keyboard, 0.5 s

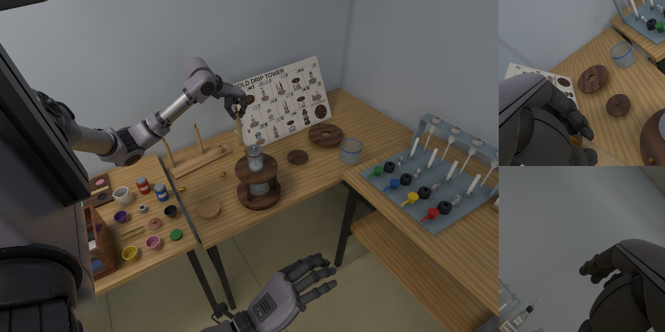R 66 586 262, 80 49 34, 35 -84 41, 96, tips 15 -12 123, 26 105 124, 5 106 125, -16 106 122, -40 102 103. L -101 591 893, 0 100 0, -83 0 -55, 9, tips 15 -35 124, 21 -58 125, 5 -60 125, -12 -43 56, -28 -40 51. Base. Camera 925, -7 69 72, 100 10 0

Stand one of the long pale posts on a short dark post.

L> d21 r19 s26 e4 x9
